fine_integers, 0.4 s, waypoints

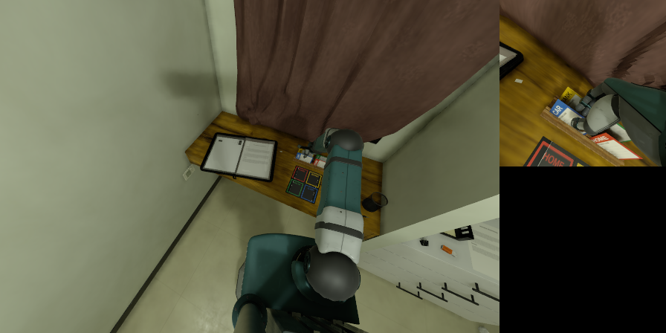R 737 -82 882, 0 13 -99, 95 -32 -4, 16, tips 15 32 124, 21 62 125, 4 62 125. Base. Camera 11 183 1734, 56 8 -82, 14 -99 0
73693,-8156,88195,-24673,-17607,-1184,1551,1539,3157,12411,2108,6195,12523,417,6221,12514,0,0,0

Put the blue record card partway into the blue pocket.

73678,-8173,87518,-24696,-17613,-1208,1013,1539,3557,12411,2108,5795,12523,417,5721,12514,4,0,-3
